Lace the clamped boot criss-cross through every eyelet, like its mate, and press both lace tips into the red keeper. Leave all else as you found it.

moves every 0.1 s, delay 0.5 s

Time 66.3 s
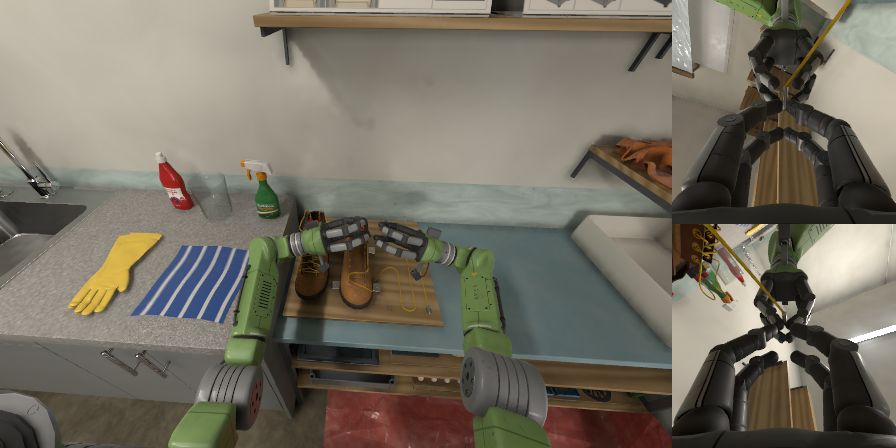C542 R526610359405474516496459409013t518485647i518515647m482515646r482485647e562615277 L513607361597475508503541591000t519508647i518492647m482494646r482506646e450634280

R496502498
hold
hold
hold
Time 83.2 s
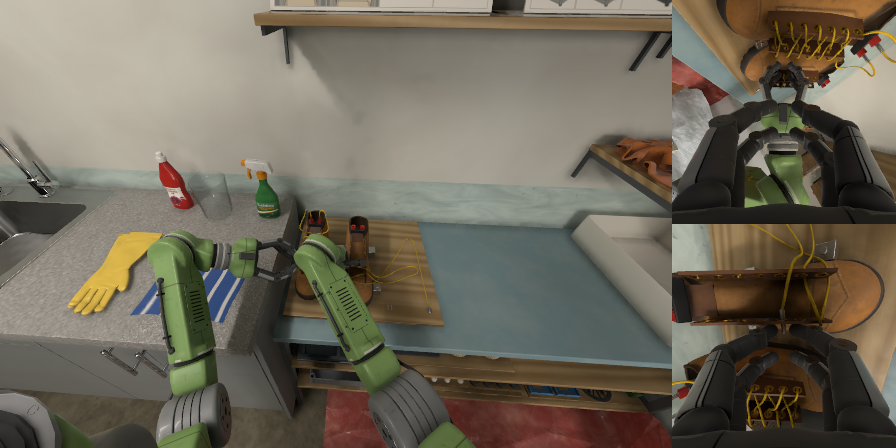C542 R501652368522581554498556417006t518489646i518511646m482512646r482487646e526623270 L468627352585545528502444583014t518515647i518485646m482486646r482515646e439636271

Rr500504501
Rt500501500i500498500m500497499r500501500
Rt500505498i500493497m500492496r500506496
R500500499500499502500t500508497i500489495m500487494r500510494
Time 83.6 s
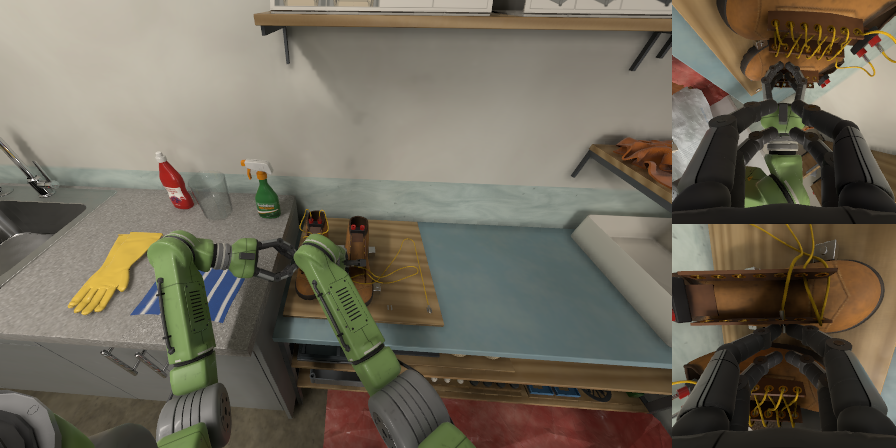C542 R501652368522581554498556417005t518490647i518511647m482507647r482491646e526623270 L468627352585545528502444583014t518515647i518485646m482486646r482515646e439636271

R498499498500497505500i500490496
R496497498500496507500m500489495
R495497497500495507500
R495497498501495507500
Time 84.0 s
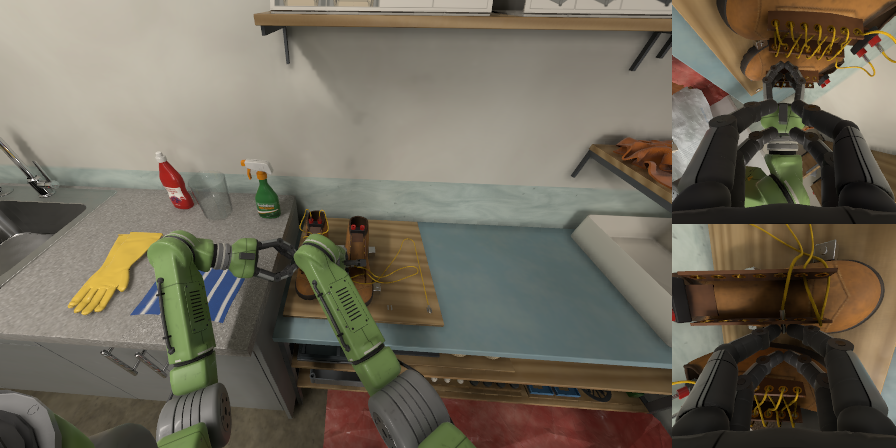C542 R501652368522581554498556417003t518490646i518509646m482505647r482492647e526623270 L468627352585545528502444583014t518515647i518485646m482486646r482515646e439636271

R497497498501496506500
R498496497499497506500
R498495496498498507500
R500491494497499510500
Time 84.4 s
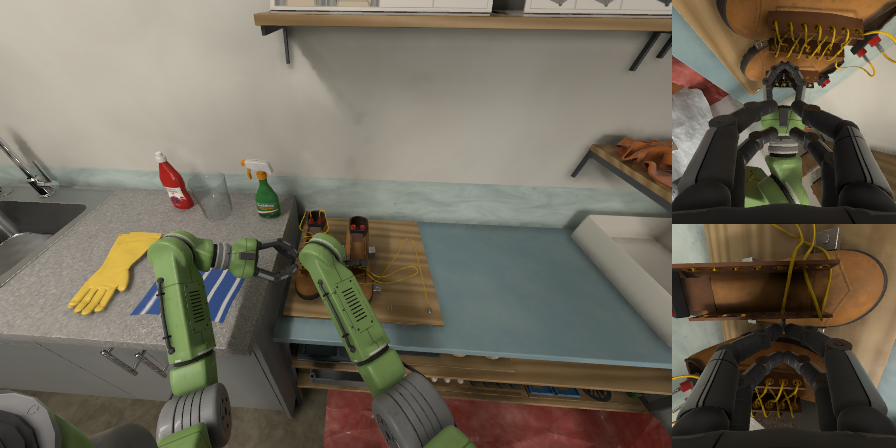C542 R498652368512583555498556417001t518491646i518508646m482504647r482493646e528623269 L468627352585545528502444583014t518515647i518485646m482486646r482515646e438636271

R501487492496499514500
R502485491495498517500
R503484491494498518500
R504484492493499518500
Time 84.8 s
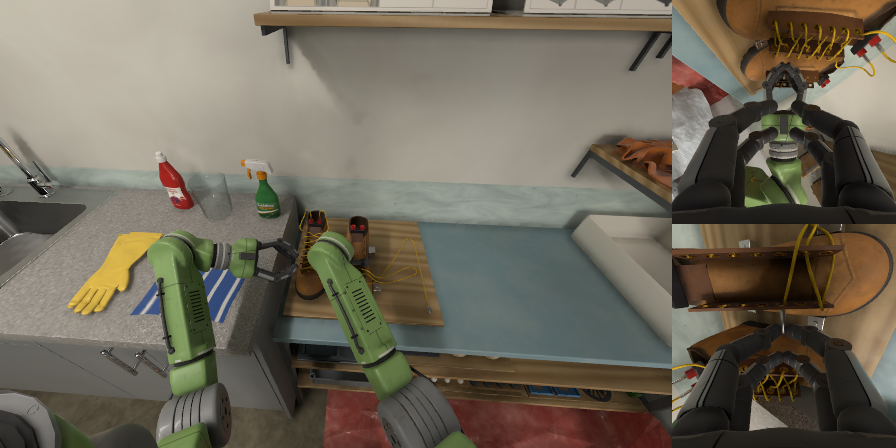C542 R496650367502584555497555416001t518491646i518508646m482504647r482493646e530624268 L468627352585545528502444583014t518515647i518485646m482486646r482515646e438636271

R504484493493499518500
R505483494493498518500 L503495501498500498500
R507481495494498518500 L506487503493500494500
R508480497494498518500 L509479505489501491500
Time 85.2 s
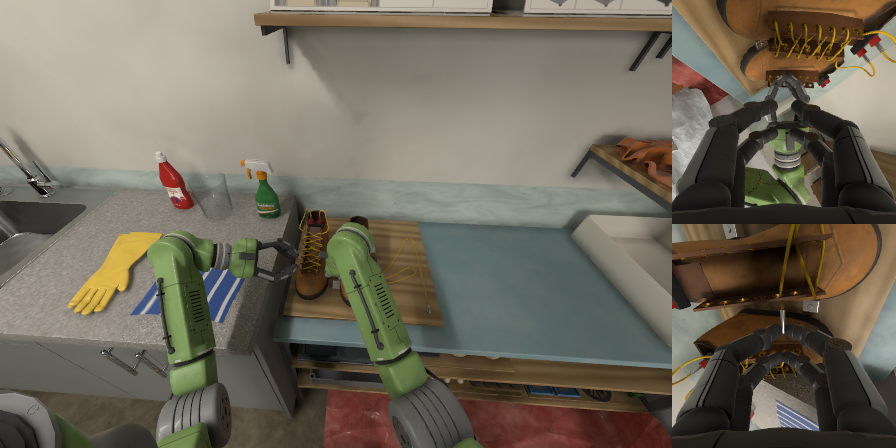C542 R496644364481585549487547413001t518491646i518508646m482504647r482493646e535622267 L468627352585545528502444583014t518515647i518485646m482486646r482515646e438636271

R509479498493498518500 L510476506487501489500
R510478500493498518500 L511474506486501489500
R510478500493499519500 L511473506486501489500
R510478500494499519500 L511474506487501488500
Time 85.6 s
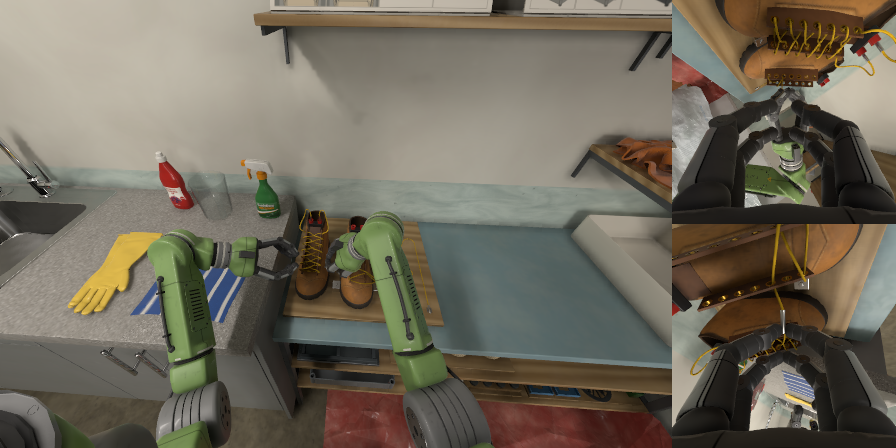C542 R497636361458581541478534409001t518491646i518508646m482504647r482493646e540620268 L469624353587543526500448585014t518515647i518485646m482486646r482515646e438635273

R510477500494498518500 L511474506487501488500
R510478499494498518500 L511474506486501488500
R510478499494499518500 L511473506486501488500
R510479500494499518500 L511474506487501488500
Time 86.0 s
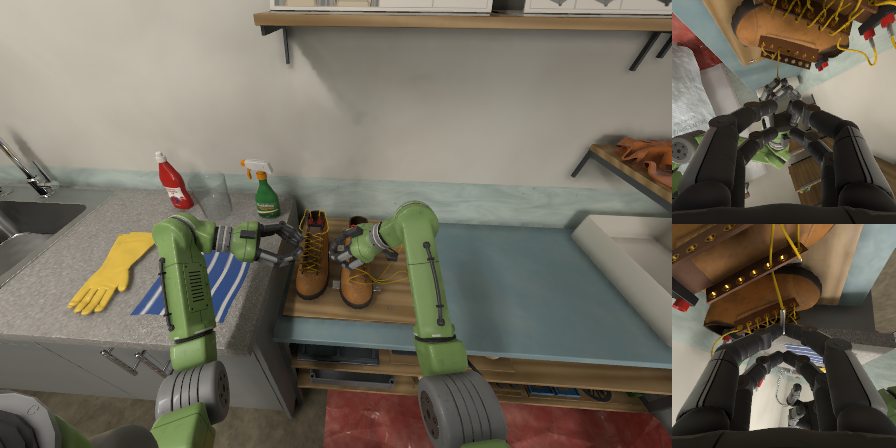C542 R500627361437571532472519406001t518491646i518508646m482504647r482493646e545616271 L473613356593533517495467594014t518515647i518485646m482486646r482515646e437629280

R509478500494498518500 L511474506487501488500
R509479500494498519500 L511474506486501488500
R509478500494498519500 L512475506486501488500
R509478499494499518500 L514478504487501488500
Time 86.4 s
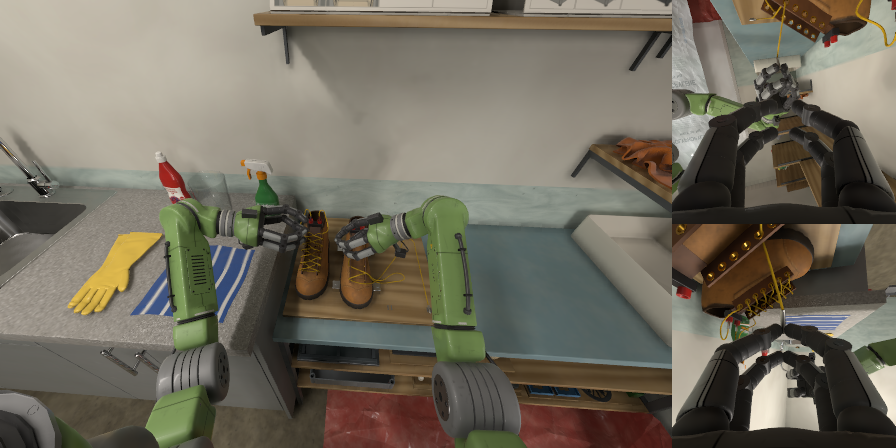C542 R503615361418551525471501404001t518491646i518508646m482504647r482493646e550613273 L478600359598517509492491599014t518515647i518485646m482486646r482515646e436624286

R509479499494499518500 L518483502487501488500
R509479499494498519500 L522491500488501489500
R509479499494498519500 L523498498489501491500
R509479499493499518500e502497502 L523502497491501493500e504506496
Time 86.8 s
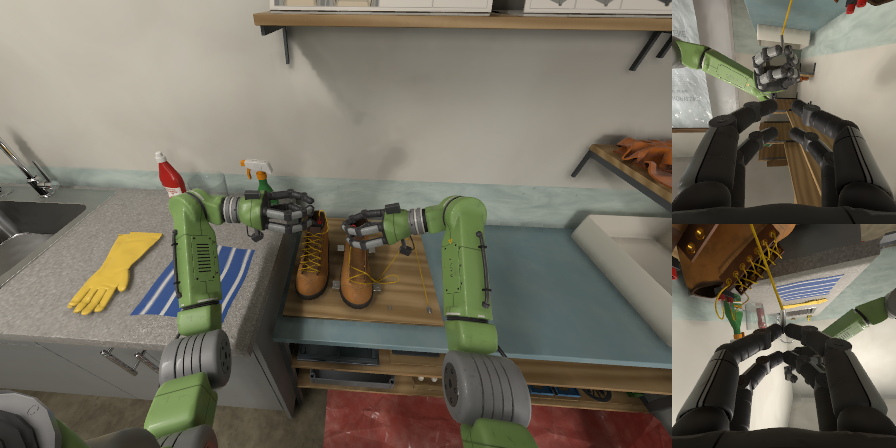C542 R506606361407532519475487404001t518491646i518508646m482504647r482493646e554611276 L482590362600503505494511599014t518515647i518485646m482486646r482515646e437621290

R509478499494499518500 L522505496493500494500e508510491
R508479499494498518500 L522506495494500494500e508510490
R507480499494498517500 L521507495493500494500e508509491
R506484500496499513500 L516504497495500495500e505506494
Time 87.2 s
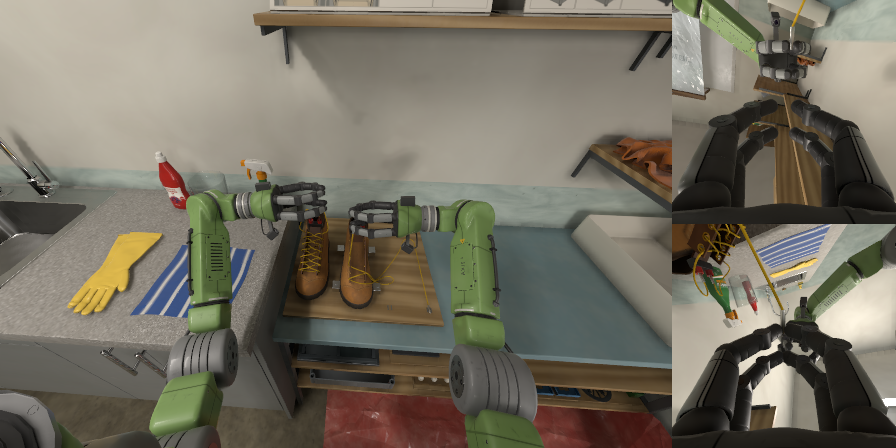C542 R509596361402508516483472405001t518491646i518508646m482504647r482493646e557611278 L490585362599489504499529596014t518515647i518485646m482486646r482515646e441623290

R504494499498500507500 L508502498e501503497
L503501498e499501500
Le498500501
hold
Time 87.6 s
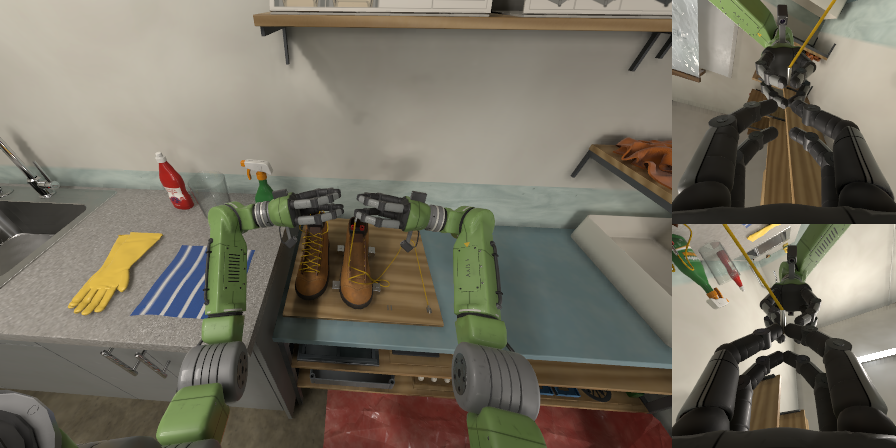C542 R512586361402484514493461408001t518491646i518508646m482504647r482493646e558611278 L499587361598480505503539592014t518515647i518485646m482486646r482515646e445627286

hold
hold
hold
hold
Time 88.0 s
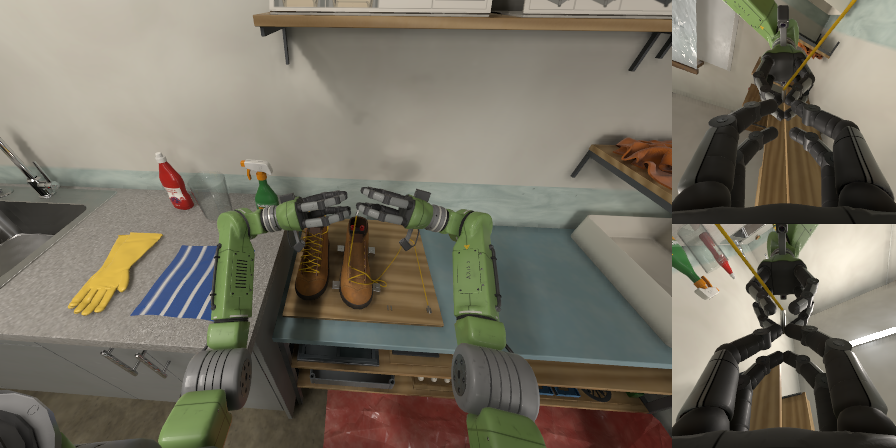C542 R513584361403478514496459409001t518491646i518508646m482504647r482493646e558612278 L501588361597478506504541591014t518515647i518485646m482486646r482515646e446628285

hold
L506501498
L512503496
L515504496
L513503496
L508502497
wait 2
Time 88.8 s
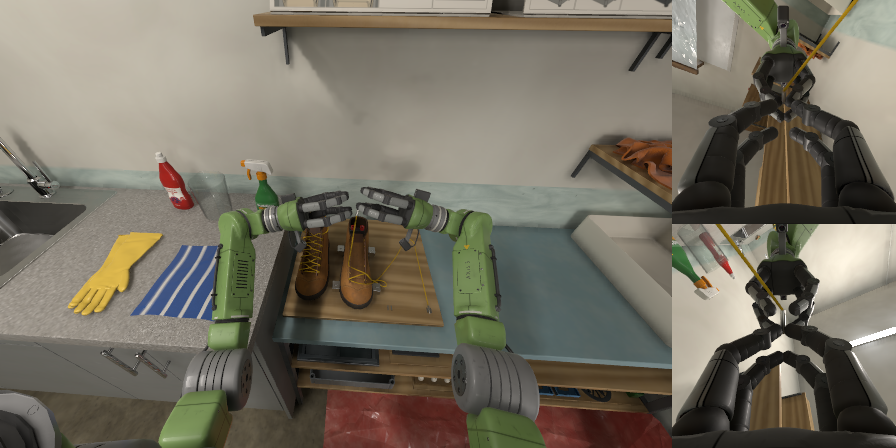C542 R513585361403478514496459409001t518491646i518508646m482504647r482493646e558612278 L504588360597478506504541591014t518515647i518485646m482486646r482515646e447628284

L501500499
Lt500496499i500502500m500502500r500498500
Lt500494499i500504500m500504500r500496500
Lt500495500i500504500
